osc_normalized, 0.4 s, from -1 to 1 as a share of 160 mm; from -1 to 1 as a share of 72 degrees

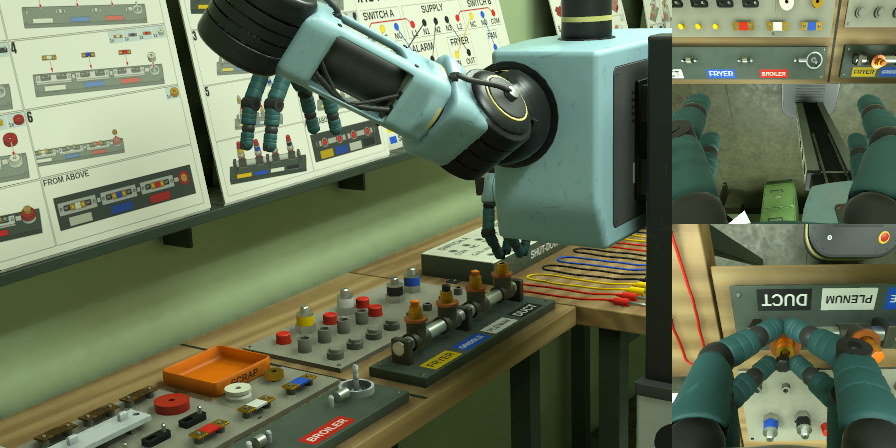R 340 -327 113, -10 0 -100, -1 100 0, 0, tips 19 -7 131, 19 7 130, -19 12 132, -19 -14 131. L 359 202 388, 0 0 -100, 0 -100 0, 112, tips 19 66 131, 19 -66 131, -19 -66 131, -19 66 131. Base. Camera -544 1279 597, 60 -77 -23, -79 -60 -5

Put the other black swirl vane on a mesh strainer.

[0.004, 0.011, -0.022, 0.000, 0.000, 0.000, 1.00, 0.000, 0.000, 0.000, 0.000, 0.000, 0.000, 0.000, 0.000, 0.000, 0.000, 0.000, 0.000, 0.000, 0.000, 0.000, 0.000, 0.000, 0.000, -1.00, 0.000, 0.000, 0.000, 0.000, 0.000, 0.000, 0.000, 0.000, 0.000, 0.000, 0.000, 0.000, 0.000, 0.000, 0.000]
